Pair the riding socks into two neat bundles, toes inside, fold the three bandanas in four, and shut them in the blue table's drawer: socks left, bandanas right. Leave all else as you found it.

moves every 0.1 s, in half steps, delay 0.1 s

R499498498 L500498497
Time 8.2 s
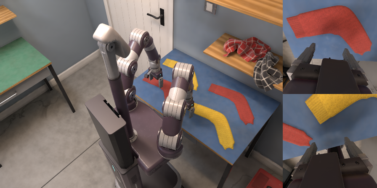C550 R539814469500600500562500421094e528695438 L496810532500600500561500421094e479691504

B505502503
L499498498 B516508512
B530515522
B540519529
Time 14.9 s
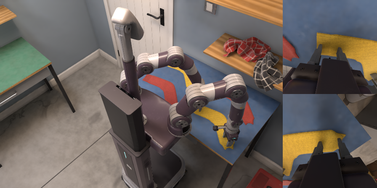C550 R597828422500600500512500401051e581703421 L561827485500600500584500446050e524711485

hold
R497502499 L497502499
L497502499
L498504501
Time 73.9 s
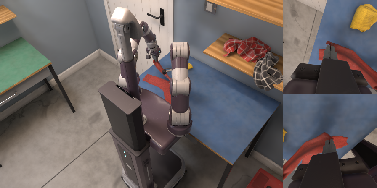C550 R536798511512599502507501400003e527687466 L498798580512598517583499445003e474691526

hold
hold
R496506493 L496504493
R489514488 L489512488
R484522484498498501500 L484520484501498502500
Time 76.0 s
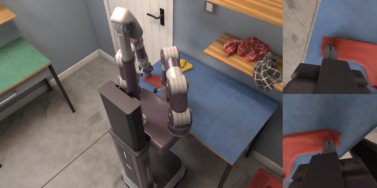C550 R520825494512599501508500400002e516701474 L482825564512598517584500445003e468706525

hold
hold
hold
R502498496501500502515 L499500498501500502514
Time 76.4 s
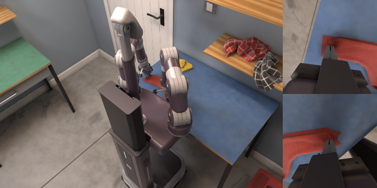C550 R519825494511599501508500400002e516701474 L481825564512598517584500445003e468706525

R503500494505500504511 L497500499501500502517
R502500492508500509500 L494500501
R501500490509500511507 L490500503500500500512
R500500488508500514500 L490500506
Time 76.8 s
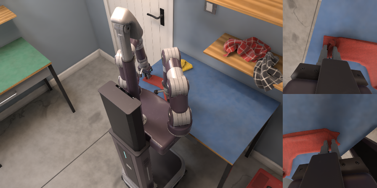C550 R520825493506600505508505400022e519701472 L480826565511598517584500445032e468706526

R499500487507500512513 L486500508
R499500487504500507500 L481498511
R499500487501500502507 L477496513500500500504
R498500489 L478494510498500501500
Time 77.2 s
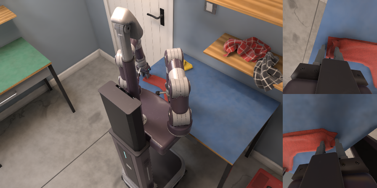C550 R519826490500600508507508401042e521700470 L476826567511598517584500445036e465707527

R499502494 L484492505498500504504
R500502496 L489484504494500506500
R500502496 L492476502492500507503
R501502497 L495472499492500507500
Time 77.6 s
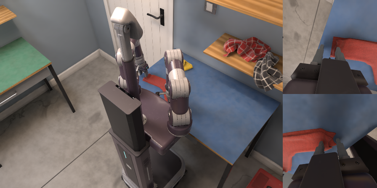C550 R519826490500600508507508401042e521701470 L473823569508599513584500445043e465703532

R501502497 L496472498491500505500
R501502497 L498476497493500504500e504482507
L499482498496498505500e502486503
L499490498e501494502
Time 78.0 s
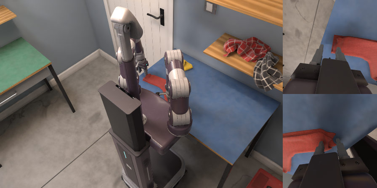C550 R519827490500600508508508401042e521701470 L473818568505600508584500445043e465699532

L499494498500500500504e500500500
Le498500501
L501498497
L501498497500500500497
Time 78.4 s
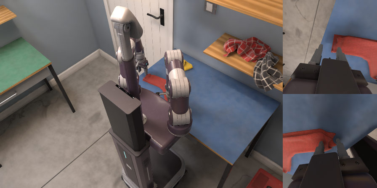C550 R519827490500600508507508401042e521701470 L472817568504600508584500446047e466698533

hold
hold
R499500498
R500502500
R500502500
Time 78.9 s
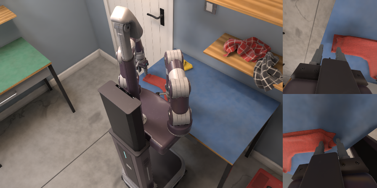C550 R519827490500600508507508401042e521702470 L472817568504600508584500446044e466698533

R501504497
R501504497
R501504497
R499504498
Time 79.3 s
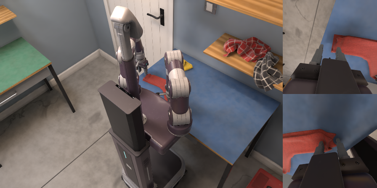C550 R519828490500600508508508401042e521703470 L472817568504600508584500446044e466698533

R500502500
R501504497
R501504497
R501504497
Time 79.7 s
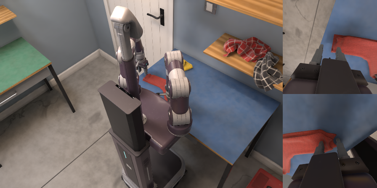C550 R519829490500600508508508401042e521704470 L472817568504600508584500446044e466698533

hold
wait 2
R500504500500500500493
R501504502
R500502504502500499491
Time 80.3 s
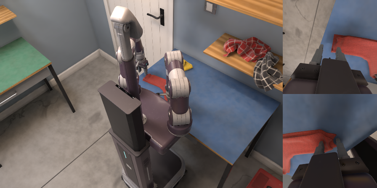C550 R519829490500600508508508401036e521703471 L472817568504600508584500446044e466698533

R500502507
R500502507500500500490
R501502509501500502490
R501504506500500500493
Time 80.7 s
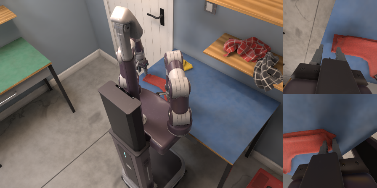C550 R519829491500600508508508401018e521704472 L472817568504600508584500446044e466698533

R500504507
R500502504500500500496
R501502509
R500504507500500500495
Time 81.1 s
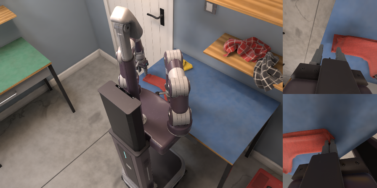C550 R519829493500600509508509401007e521703472 L472817568504600508584500446044e466698533

R501504509
R501504509
R500502507
R500502504
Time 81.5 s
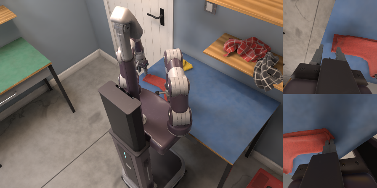C550 R519829494500600508508508401003e521703474 L472817568504600508584500446044e466698533

hold
hold
R500492507
R501484509500500500500
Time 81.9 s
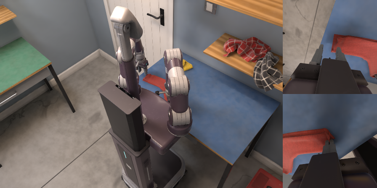C550 R519828495500600509508509401003e521703475 L472817568504600508584500446044e466698533

R501480509497500499500
R501480509497500499500
R501480509497500499500
R500480507497500499500
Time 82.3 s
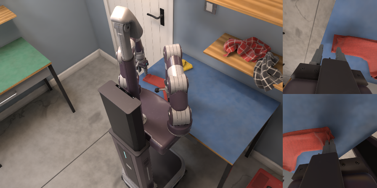C550 R519824497500600507508507401003e520698479 L472817568504600508584500446044e466698533

R499478510497500499500
R498474517496500500500
R497472523494500501500
R495472528494500501500
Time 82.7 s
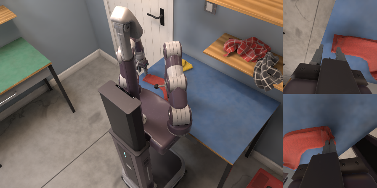C550 R519818501501600504507504400003e520695478 L472817568504600508584500446044e466698533

R497474532496500500500
R497478532495500499500
R497482534
R498486536496500498500
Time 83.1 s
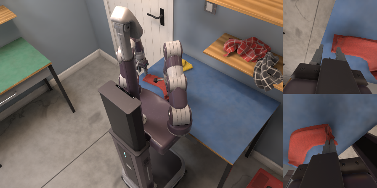C550 R518814509502600500507500400003e520694477 L472817568504600508584500446044e466698533

R499490538495500499500
R497494539
R497500539497500499500
R497502539497500499500
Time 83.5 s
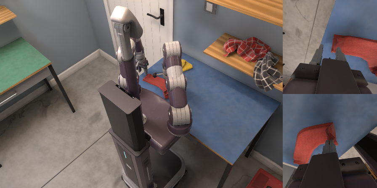C550 R517813518502600496507496400003e520698481 L472817568504600508584500446044e466698532

R499506538496500500500
R498512536495500499500
R497518534
R497522532497500499500
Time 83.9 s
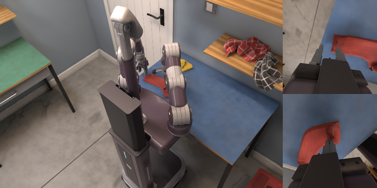C550 R517815526503600492507492401003e519705486 L472817568504600508584500446044e466698532

R497524527496500500500
R498528524496500500500
R498530520497500499500
R499528514497500499500
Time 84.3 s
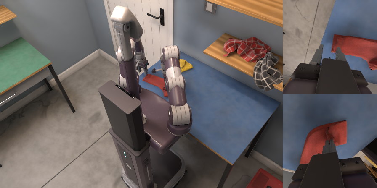C550 R516822532504599488507488401003e519714491 L472817568504600508584500446044e466698532

R501522509497498499500
R500516504
R500510500499500498500
hold
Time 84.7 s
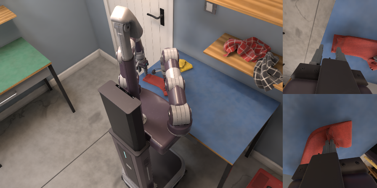C550 R516826534504599487507486401003e519719493 L472817568504600508584500446044e466698532

R499498498
hold
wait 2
R500498500503500501515
R499498503505500501520
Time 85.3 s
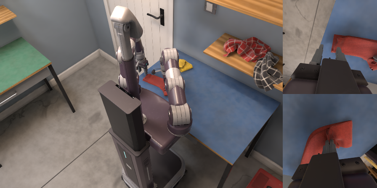C550 R516826534505599487507487401003e518719493 L472817568504600508584500446044e466698532

R501498509507500500500
R500496516509500499508
R498494524512500500500
R498490529513500499500
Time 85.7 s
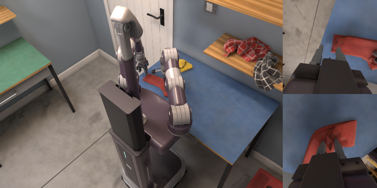C550 R516826537504600492507492401031e518718493 L472817568504600508584500446044e466698532

R500482523512500497500
R500476512510500497504
R500472500
R500470493
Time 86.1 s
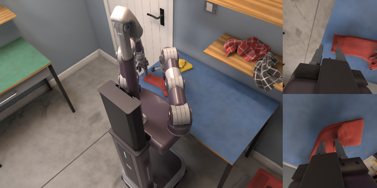C550 R516822541505600500507500400035e518716492 L472817568504600507584500446044e466698532

R501474490501500497500
R501482490
R500490493
hold
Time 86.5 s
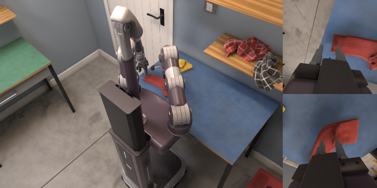C550 R516817540507600501507500400035e518711490 L472817568504600508584500446044e466698532

R501498497
hold
R501498495
R511496482500498500500 L502496496500502500500
R523494468500496500505 L506494494500504500500
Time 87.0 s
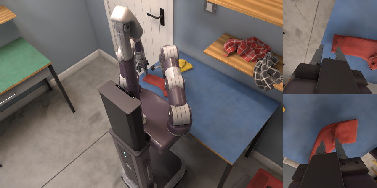C550 R516817539507600501507500400035e518710489 L473817568504600507584500445044e466698532

R536492451502492499500 L510492490500504500500
R543490438501492497503 L514492485500506500500
R547488434499492498500 L518492483498508501500
R548488435499492498500 L517492481498508501500
